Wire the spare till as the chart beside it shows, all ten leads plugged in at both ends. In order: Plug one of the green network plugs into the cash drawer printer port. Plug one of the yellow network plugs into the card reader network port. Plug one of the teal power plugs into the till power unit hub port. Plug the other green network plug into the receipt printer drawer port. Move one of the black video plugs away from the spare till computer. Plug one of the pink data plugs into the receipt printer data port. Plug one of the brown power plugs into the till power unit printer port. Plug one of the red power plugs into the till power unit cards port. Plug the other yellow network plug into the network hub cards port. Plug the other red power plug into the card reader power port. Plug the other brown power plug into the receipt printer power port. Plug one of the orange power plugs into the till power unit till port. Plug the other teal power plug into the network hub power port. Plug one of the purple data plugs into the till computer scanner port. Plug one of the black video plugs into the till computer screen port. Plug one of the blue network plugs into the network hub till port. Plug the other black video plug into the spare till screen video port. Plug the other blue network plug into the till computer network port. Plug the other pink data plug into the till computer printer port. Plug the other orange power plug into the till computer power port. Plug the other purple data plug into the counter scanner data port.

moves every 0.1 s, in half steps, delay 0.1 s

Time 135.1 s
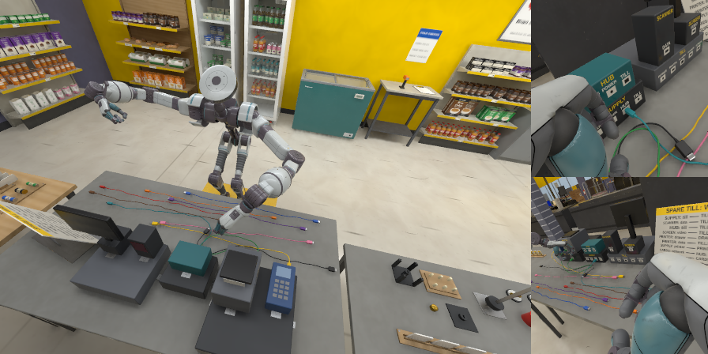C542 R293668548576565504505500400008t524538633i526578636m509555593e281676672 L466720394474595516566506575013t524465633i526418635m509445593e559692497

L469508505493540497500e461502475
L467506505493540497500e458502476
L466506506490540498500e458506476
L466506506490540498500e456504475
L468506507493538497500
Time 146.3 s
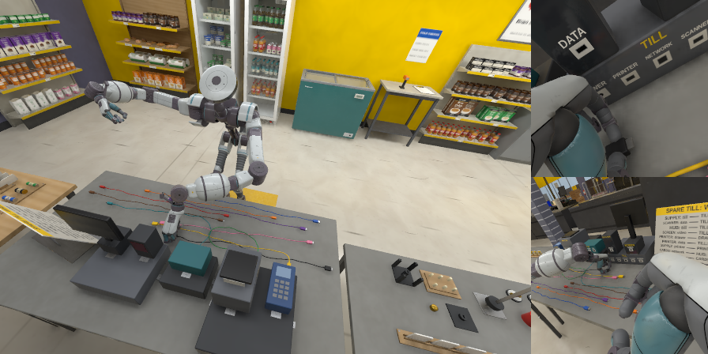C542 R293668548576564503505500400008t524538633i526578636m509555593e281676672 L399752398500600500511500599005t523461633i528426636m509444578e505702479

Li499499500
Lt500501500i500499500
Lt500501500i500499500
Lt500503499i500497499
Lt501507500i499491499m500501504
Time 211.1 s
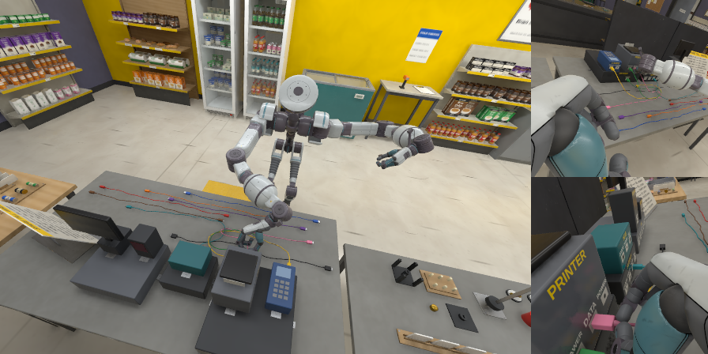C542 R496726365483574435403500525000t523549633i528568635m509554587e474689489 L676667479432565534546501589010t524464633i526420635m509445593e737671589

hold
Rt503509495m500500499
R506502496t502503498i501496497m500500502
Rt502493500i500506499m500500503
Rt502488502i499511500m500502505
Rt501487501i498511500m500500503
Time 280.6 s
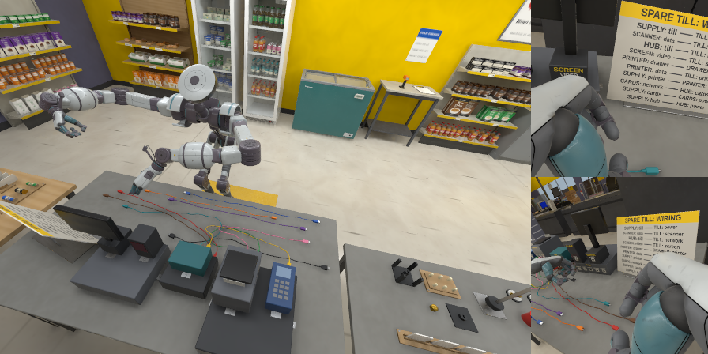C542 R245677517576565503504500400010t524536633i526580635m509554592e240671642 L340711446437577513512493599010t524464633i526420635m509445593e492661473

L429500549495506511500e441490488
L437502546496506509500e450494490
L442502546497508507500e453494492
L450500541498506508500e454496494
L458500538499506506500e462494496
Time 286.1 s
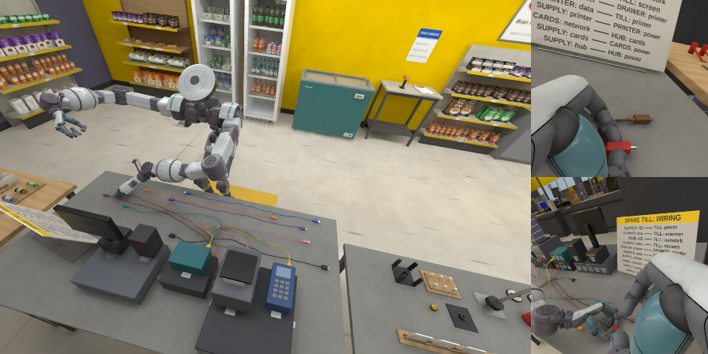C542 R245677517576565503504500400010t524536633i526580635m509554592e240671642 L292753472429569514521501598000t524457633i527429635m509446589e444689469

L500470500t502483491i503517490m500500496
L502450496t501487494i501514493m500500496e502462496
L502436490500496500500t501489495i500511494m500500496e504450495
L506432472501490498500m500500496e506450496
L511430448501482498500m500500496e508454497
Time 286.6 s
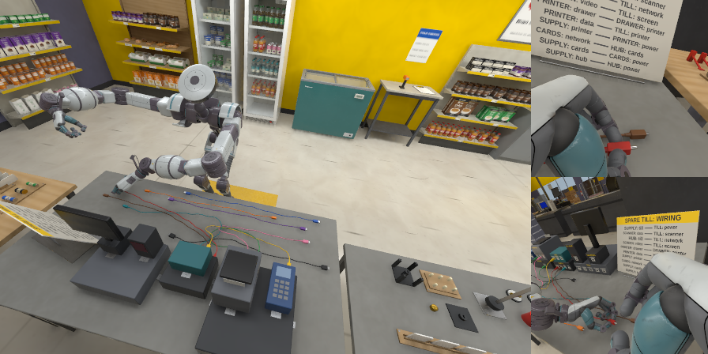C542 R245677517576565503504500400010t524536633i526580635m509554592e240671642 L292743471429569513519501598000t524458633i527430636m509446583e445683469

L517432424500476500500t502488494i502512493e510456498
L518436414500470500500m500499498e507458499
L524438410500468500500t501489495i501511494e504462500
L530440410500468500500t501488494i502512493m500499499e506464501
L546444413498468499500e515466500
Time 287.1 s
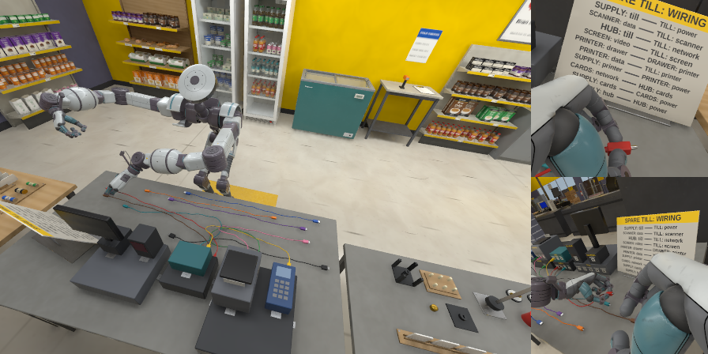C542 R245677517576565503504500400010t524536633i526580635m509554592e240671642 L298725448428569495493500600000t524457633i527430636m509445579e448671468

L563450421498468499500t501486493i502514492e531472499
L581462434498472499500t502484492i502516491e549478498
L595472447500476500500t503482491i504518489e566478500
L605482458500478500500t503479489i504520487e574484501
L611490470501480498500t503477487i505522485e584488504
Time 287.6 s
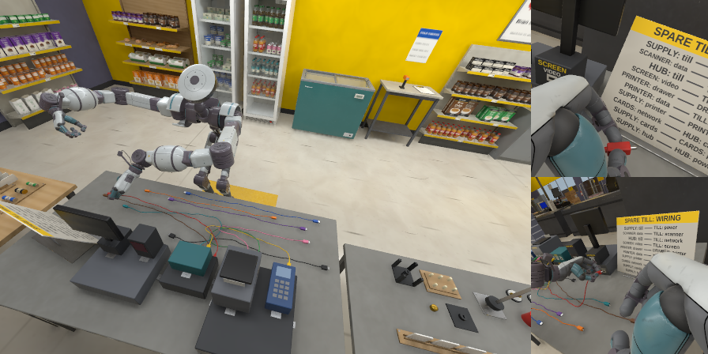C542 R245677517576565503504500400010t524536633i526580635m509554592e240671642 L316716432430569479472500596000t524457633i527430636m509444579e457665468

L613496475501482498500t503476486i505523484e585492506
L615496476501484498500e590490510
L615500476501484498500e591496513
L615496476500484500500e589498517
L614496477500486500500e589496521
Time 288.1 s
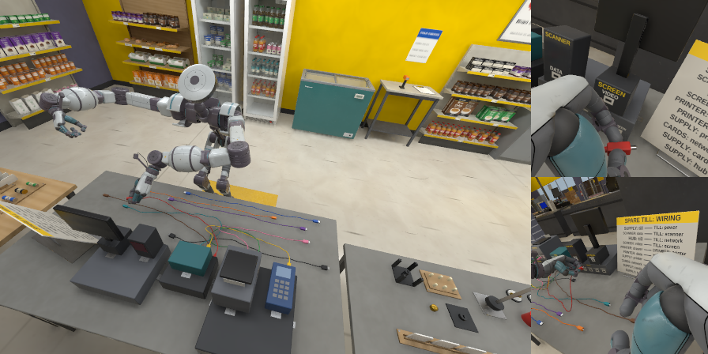C542 R245677517576565503504500400010t524536633i526580635m509554592e240671642 L348714424435569468456500590000t524457633i527430636m509444579e484663471

L614496477501486498500e586496524
L614496477501484498500e589494528
L614498477501484498500e583502529
L613494475500484500500e582500533
L614496477501484498500e583502536
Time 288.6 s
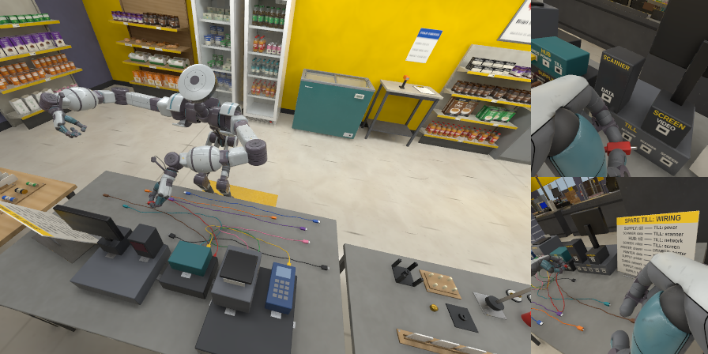C542 R245677517576565503504500400010t524536633i526580635m509554592e240671642 L374713419439569461446500584000t524457633i527430636m509444579e502663476

Re500498500 L614496477501484498500t502480489i504520487m500500499e577498538
L613498479501482498500t501484491i503517489m500499497e578500540
Re500494500 L613494479500482500500t501488494i503513492e570498543
L614502482501482498500t501489495i502512493m500500499e568502544
Re500494500 L614496482501482498500i500511494m500500501e567500546
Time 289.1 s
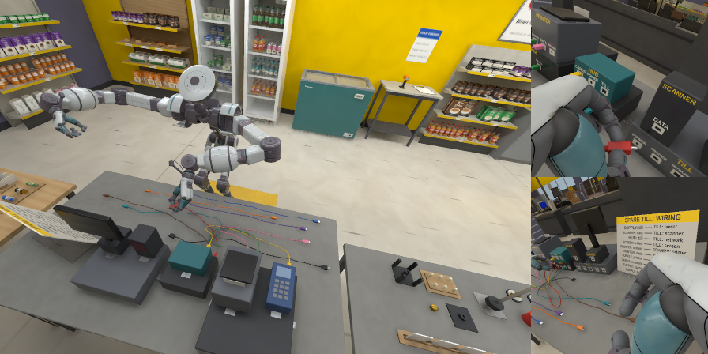C542 R245677516576565503504500400010t524536633i526580635m509554592e240670642 L406712412446569452433500574000t524457633i530430636m509444576e526663489

L615502485503480497500m500500502e565508545
Re499508497 L615502485503480497500e562508546
L613494484503480499500t501488494i501513493e557502548
Re499490502 L614496486501480498500i501512493e554500549
L616506492503480497500t501489495e549508547
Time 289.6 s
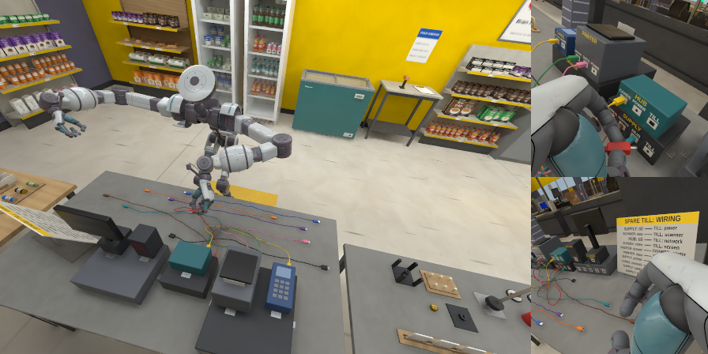C542 R245678517576565503504500400010t524536633i526580635m509554592e240672642 L436713408456571445421499562000t523457633i527430636m509443578e542665501

Re501490503 L614494486501480498500t502487494i503514492e547502550
L615508489505478498500i503514492e543510546
L613496488503478497500t501489495i501511493e542506548
L614504491503478497500i498510494e535508543
L615502489503478497500e536510545
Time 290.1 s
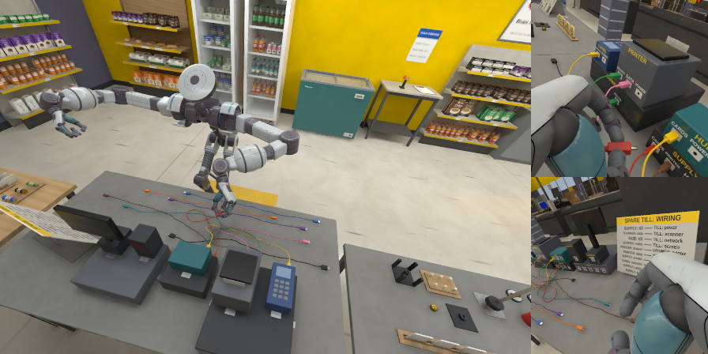C542 R245677517576565503504500400010t524536633i526580635m509554592e240670642 L463712405466573441412499548000t523457633i529430636m509443578e551666511

L613502488503478497500i501511494e532508541
L614500486503478497500t502488494i502513492e528506539
L613502488503480497500e526508539
L613502484503480497500t501489495i501511493e523504532
L610504476501480498500
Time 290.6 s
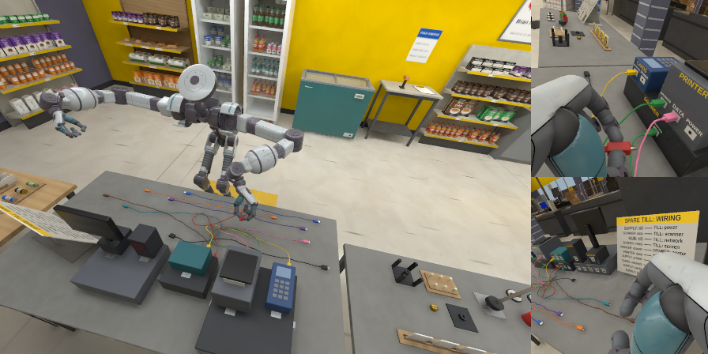C542 R245677517576565503504500400010t524536633i526580635m509554592e240670642 L495713401480576438405499530000t523457633i528430636m509443578e561668524

L604508464501482498500t502488494i502513492
L600514456501484498500i503513493
L593514446501486498500t502487494i502514492e498498495
L587518441501486498500t502484492i502516490
L583518435499488497500t503482491i504518489
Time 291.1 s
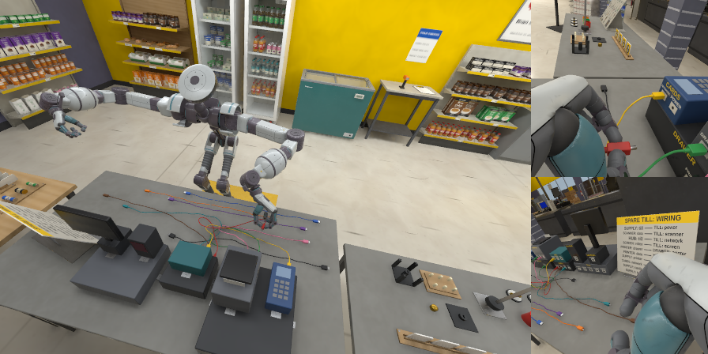C542 R245677517576565503504500400010t524536633i526580635m509554592e240670642 L518716391488576437402499518000t523458633i527430636m509443578e562669525

L579520433499488497500t503480489i504520487
L567520432499490493500t503477488i505522485
L551520431500492487500t504476487i505523484e464496448
L533522434499494478500
L518520438499496473500
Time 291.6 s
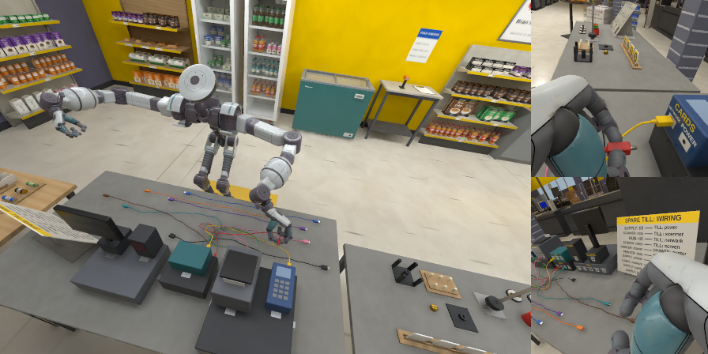C542 R245677517576565503504500400010t524536633i526580635m509554592e240670642 L536721374498577437401505509000t523457633i527430636m509443578e556670517

L505520445501498474500
L502518448500498476500
L498512462499498482500
L496506480
Lt503478488i505522485
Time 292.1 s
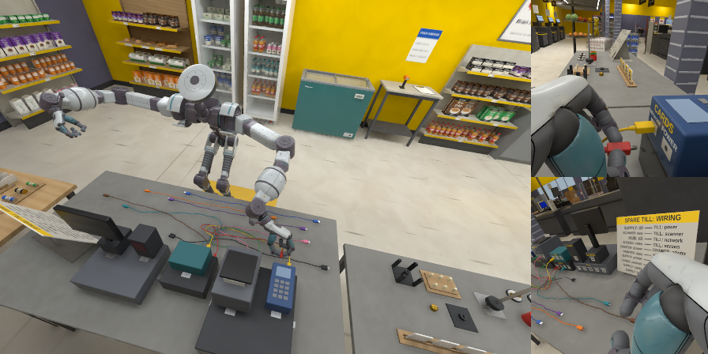C542 R245677516576565503504500400010t524536633i526580635m509554592e240670642 L538725362514577437403523508000t523457633i527430636m509443578e545671504

Lt502482490i504519488m500500499
Lt501486493i503515491m500500498
L499502497t501489495i503512493
L497504488m500501500e488492488
L497504479m500500501e480496477
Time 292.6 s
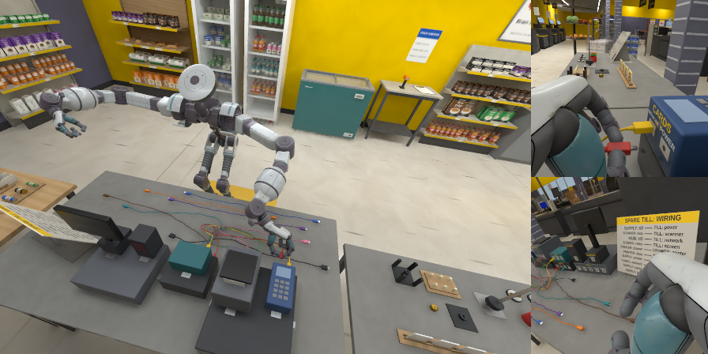C542 R245677517576565503504500400010t524536633i526580635m509554592e240670642 L538725361514576437403524507000t523457633i529430636m509444576e544671503

L496502480499500497500
hold
hold
hold
hold
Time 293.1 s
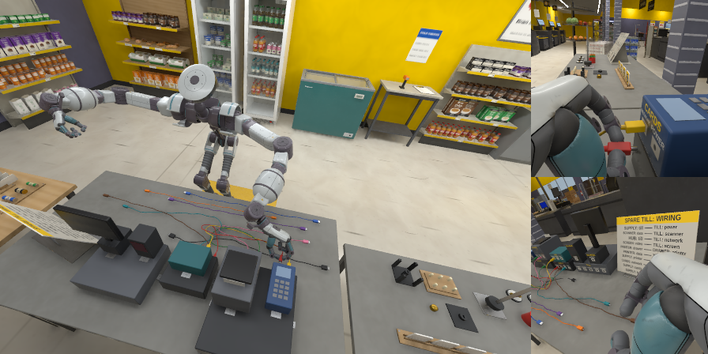C542 R245677517576565503504500400010t524536633i526580635m509554592e240670642 L538726358515576437403525507000t523457633i530430636m509444577e542671501

hold
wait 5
L495498497502494501500
L490496493504488502500
L485494489504486502500t502488494m500501501
L485496489502488501500i500512493
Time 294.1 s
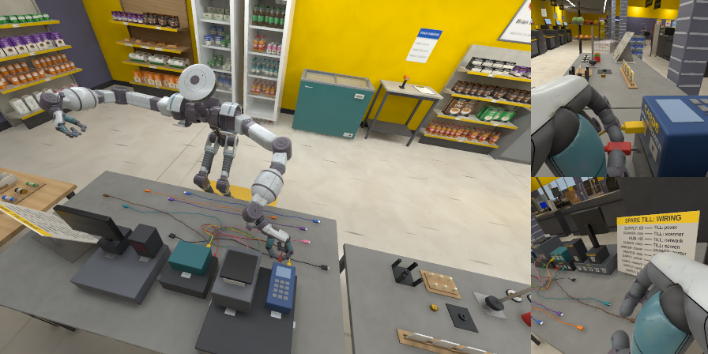C542 R245677517576565503504500400010t524536633i526580635m509554592e240670642 L537725358517577439403524503000t523457633i530430636m509444577e540670499

L489496486502492501500t502489495i500511493m500500501
L494498484
L497498483
L498500486
L497500488
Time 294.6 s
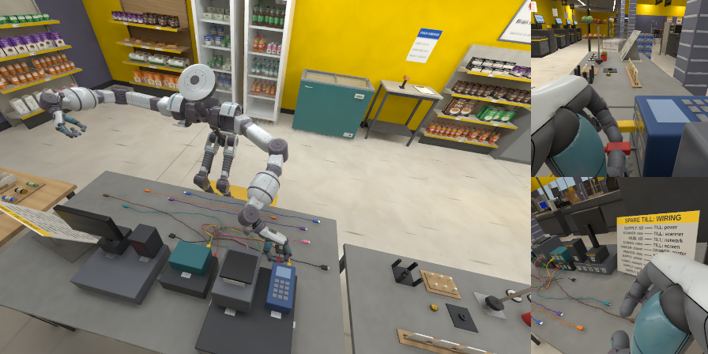C542 R245677517576565503504500400010t524536633i526580635m509554592e240670642 L535725354519578440403523498000t523457633i528430636m509444578e533671493

L498500490
L499500493498500499500t502488495i502513493
Lt503486493i503515491
Lt503483492i503517490
Lt504481490i504519488
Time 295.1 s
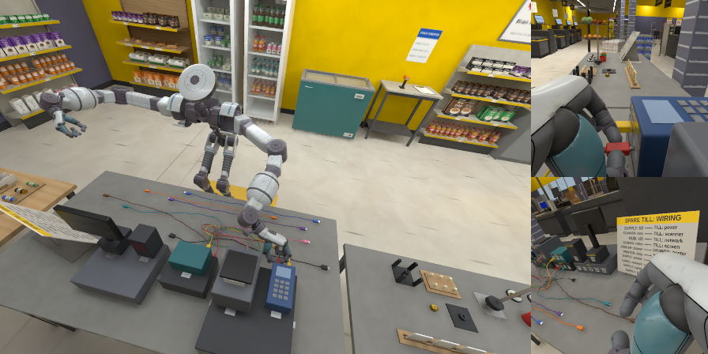C542 R245677517576565503504500400010t524536633i526580635m509554592e240670642 L534724353520577440403523498000t522458633i527430636m509444579e532671492

Lt505478489i505521486
L500500496t505476487i505523484
L499500493
L498500490
L497500488
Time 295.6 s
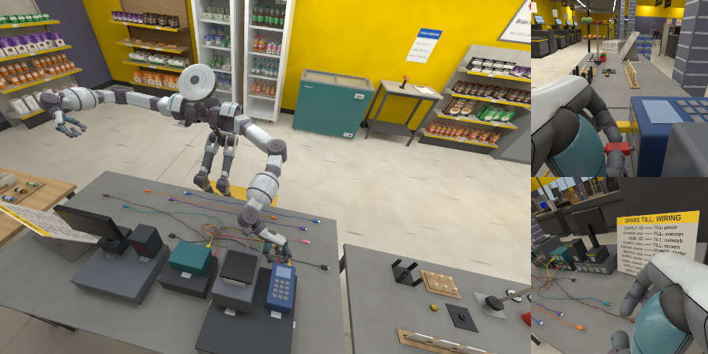C542 R245677517576565503504500400010t524536633i526580635m509554592e240670642 L534724353520577440403524498000t522457633i527430636m509444579e532671492

L498500486
L498502486
L498502486
L497504483e483494488
L495504482
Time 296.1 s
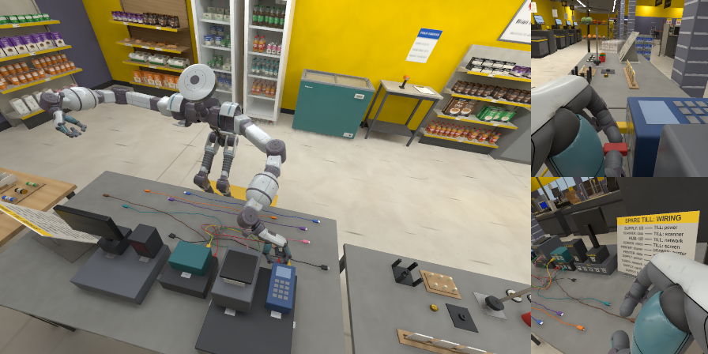C542 R245677517576565503504500400010t524536633i526580635m509554592e240670642 L534724351520577440403524498000t519457632i528430636m509444579e531672491

L496504480
hold
L496504489
hold
L498504495
L501502498
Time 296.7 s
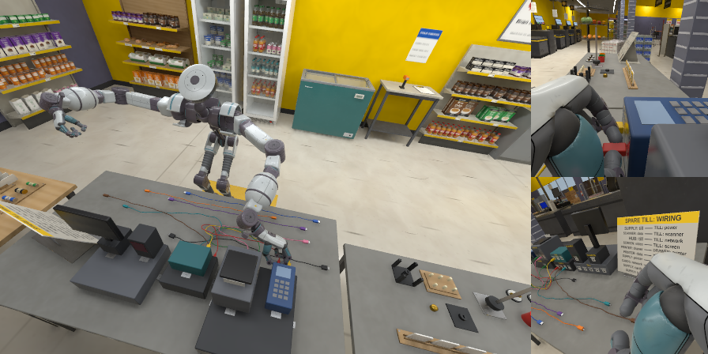C542 R245677517576565503504500400010t524536633i526580635m509554592e240670642 L534724350520577440403524498000t518456632i528430636m509444579e529671490

L501502503
L501502503
hold
hold
L499502502t504488494i502512493
L497502501t499500500i500501500
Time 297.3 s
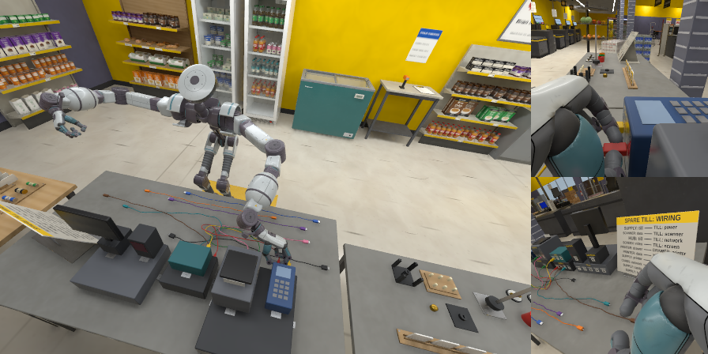C542 R245677517576565503504500400010t524536633i526580635m509554592e240670642 L534724350520577440403523498000t519457632i528430636m509444579e530671491

Lt500501500i500499500
hold
Lt500501500i500499500
L500498500t500502500
L499488502t500506500i499495499m500500501
L499474506t502506500i498492498m500501506
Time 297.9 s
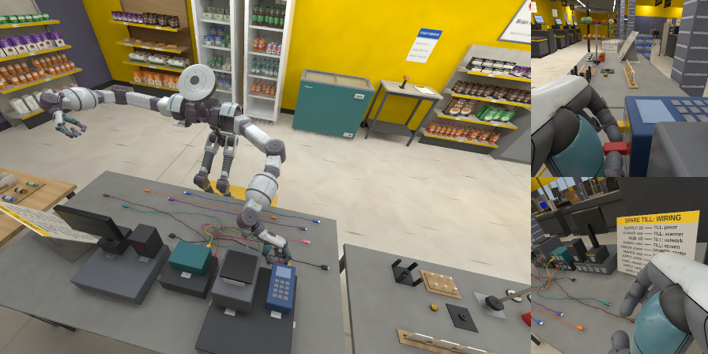C542 R245677517576565503504500400010t524536633i526580635m509554592e240670642 L534724351520577440403523498002t519458633i528427636m509444579e530671491

L496460522t504503501i499493499m500500507
L497452540i499497500m500500507
L509454566t503499500i500500501m500500507e558476551
L518458585501500503500i500501500m500501506e571476566
L509468590500504513500t501499500m500501505
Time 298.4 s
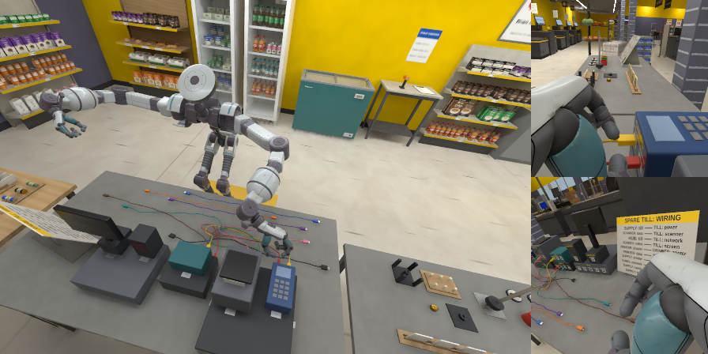C542 R245677517576565503504500400010t524536633i526580635m509554592e240670642 L533715358520577439403524498010t523463633i526420635m509445588e537667497

L486472577500508524500
L463484551498512532500
L446492526499514537500
L437498508499514537500e519496522
L436502501499514537500
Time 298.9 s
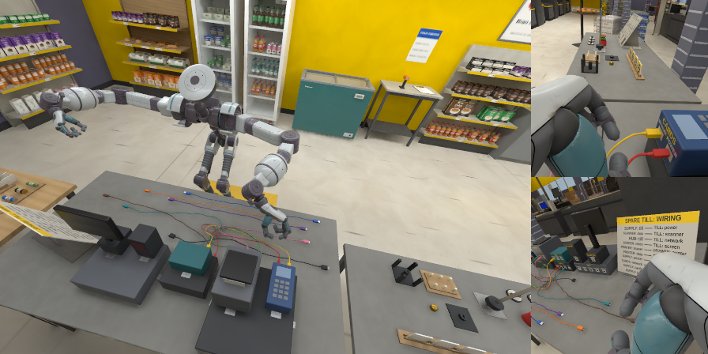C542 R245677517576565503504500400010t524536633i526580635m509554592e240670642 L528709375500578437400504505008t524462633i526421635m509446592e552666512

L436508495499514537500
L440520488499514537500
L451530473498510528500
L467542463499506517500
L479540460
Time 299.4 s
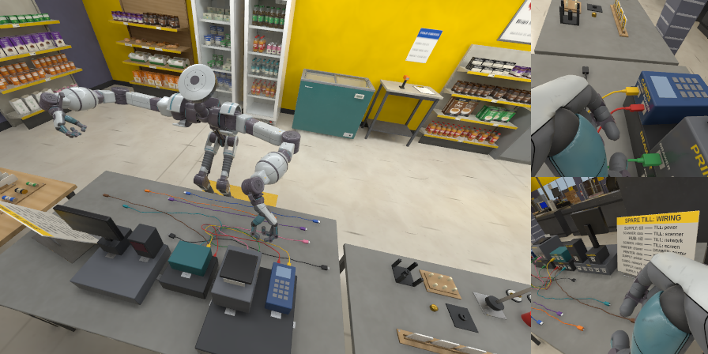C542 R245677517576565503504500400010t524536633i526580635m509554592e240670642 L512712372471573438404476516008t524462633i526421635m509446592e553667513

L488536468501502503500e481504478
L495518482e487498485
hold
hold
L500504500
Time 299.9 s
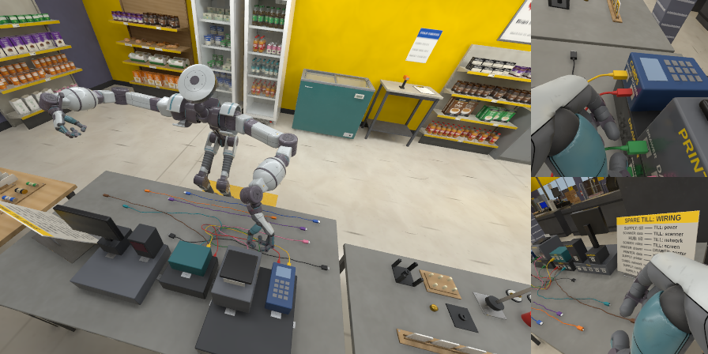C542 R245677516576565503504500400010t524536633i526580635m509554592e240670642 L508718366468572438405472517008t524462633i526421635m509446592e549668508

hold
L500506496t500498500i500503500
L502514490t500498499i500502499
L503520488t501491496i501509496m500500497
L501524487t500499500i500501500m500500501
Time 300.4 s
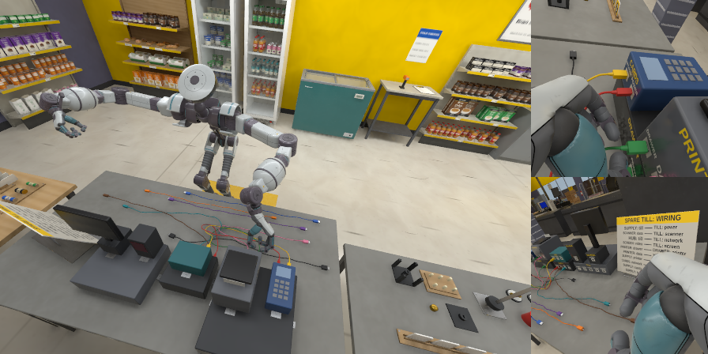C542 R245677517576565503504500400010t524536633i526580635m509554592e240670642 L509720365468572438405472517006t524461633i526423635m509446592e548669507

L502520492t501496499i501504499m500500499
L501516494t501490496i502510496m500500497
L501510498t500501501i500500501m500500501
Lt499505503i499495503
Lt499508503i498492504
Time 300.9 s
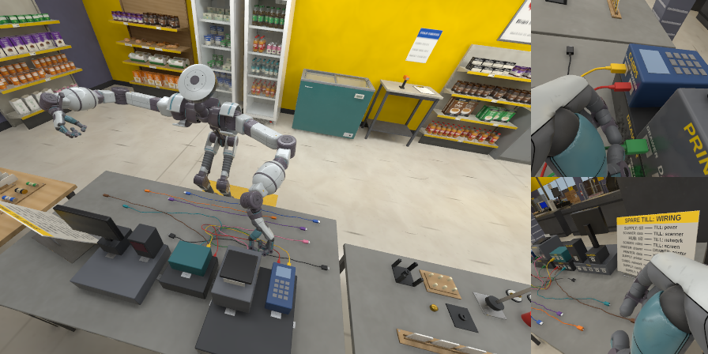C542 R245677517576565503504500400010t524536633i526580635m509554592e240670642 L509724363468572438405472517000t525453630i528431632m509446590e547670506

Lt500504501i499496501
Lt500501500
Lt500499500i500501500
L499502502
Lt500499500
L499502502
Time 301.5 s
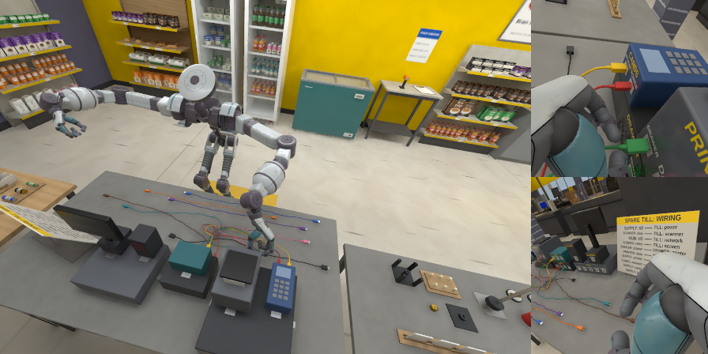C542 R245677517576565503504500400010t524536633i526580635m509554592e240670642 L509725363468572438405472517003t524459633i526424636m509446593e547671506

hold
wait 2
Lt500497500i501504500
Lt500496500i501505500
Lt500496500i501505500
Lt500496500i500505500
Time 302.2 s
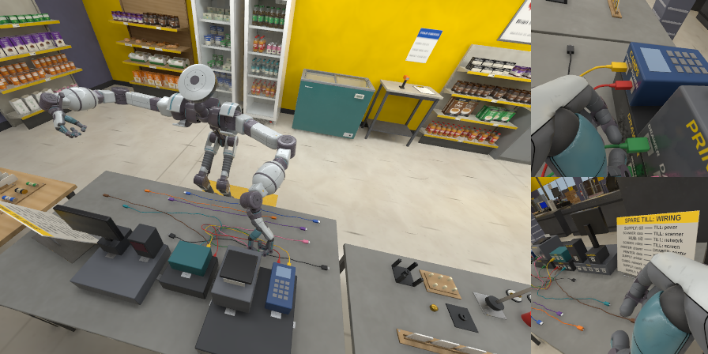C542 R245677517576565503504500400010t524536633i526580635m509554592e240670642 L509725363468572438405472517000t524456633i527429636m509446593e547671506

Lt500497500i500505500
Lt500497500i501505500
Lt500496500i501506499
Lt500496498i501505497m500500499
L498500499m500500498
L495500496t500496497i501505497m500500497
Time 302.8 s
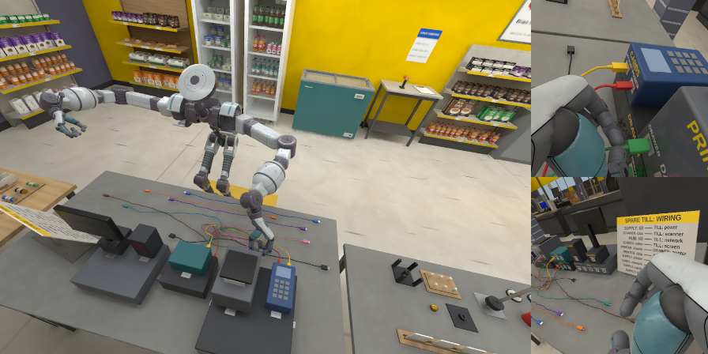C542 R245677517576565503504500400010t524536633i526580635m509554592e240670642 L509725363468572438405472517000t524453634i528433637m509446593e547671506

L496498494m500500497
L495498491
L495500491t501495498i501506497
L494502489t502494498m500500499
L495502487i501507497
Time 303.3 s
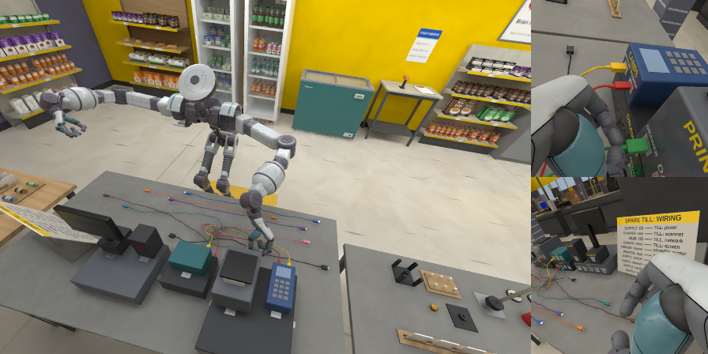C542 R245677517576565503504500400010t524536633i526580635m509554592e240670642 L508725363468572438405472517000t523453633i528433636m509446589e546671505

L494500484t502493498m500500498
Lt502493497i501508496
hold
L494502489t503492497i502509496
L495502491
L495502496t503490496i502510495m500500499
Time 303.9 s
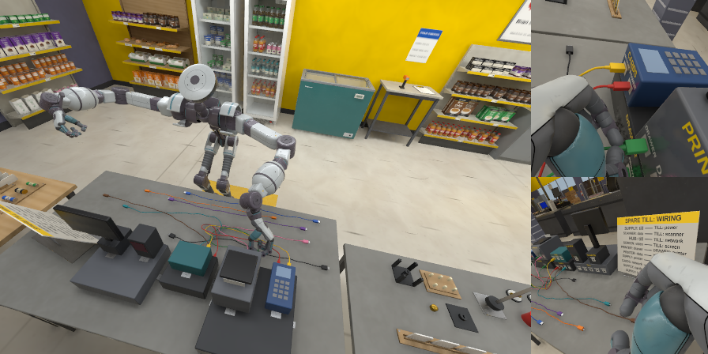C542 R245677517576565503504500400010t524536633i526580635m509554592e240670642 L509725362468572438405472517000t522453633i528433636m509446587e546671505

L495502497
L495502497i502511494m500500499
Lt503489495m500500499
L495500497i502512493
hold
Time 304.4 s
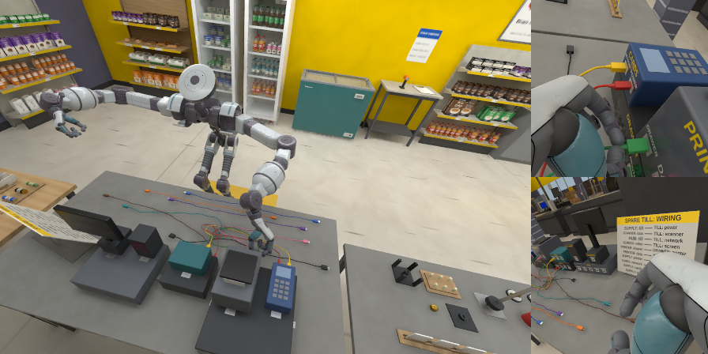C542 R245677517576565503504500400010t524536633i526580635m509554592e240670642 L509725363468572438405472517000t523453633i530433636m509446586e546671505

Lt503487494i500514492m500500499
hold
Lt503487493m500500499
Lt504493496i501508494m500500501
L493498497t503504500i500496498m500500505
Lt502511502i498488499m500500507
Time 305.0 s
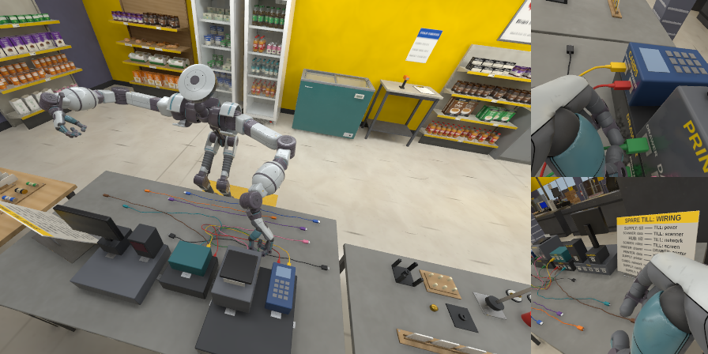C542 R245677517576565503504500400010t524536633i526580635m509554592e240670642 L508725363468572438405472517000t522451633i528433636m509446585e546671505

Lt502513502i498487500m499500506
Lt501509500i498489500
L499498502t500503499i498493500
L501488503i500499500m500500501e504490506
L503474508i500502500e506484507
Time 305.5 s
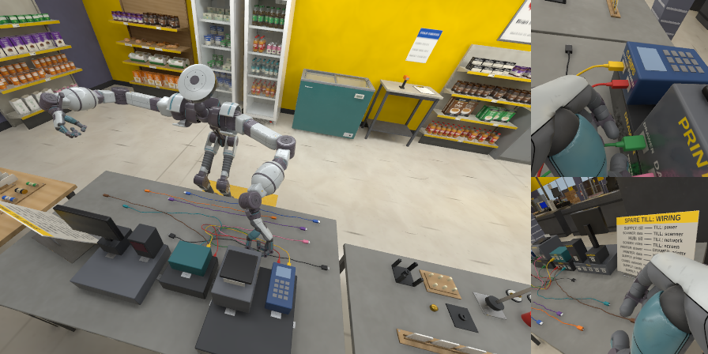C542 R245677517576565503504500400010t524536633i526580635m509554592e240670642 L507724362468572438405472517011t524464633i526418635m508446592e546671505

L511460525
L517454545
L521454574
L509458595500502500500
L483466600500506500500
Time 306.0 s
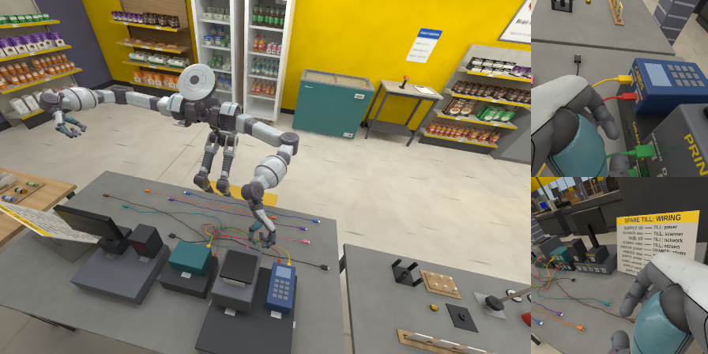C542 R245677517576565503504500400010t524536633i526580635m509554592e240670642 L510715371468572438405473517010t524463633i526420635m508446593e552668512

L450474589497512501500e538498552
L418488568498518499500e517494525
L398498550498522499500e504496506
L385502540498524499500e493498490
L386504538496522498500e490498484
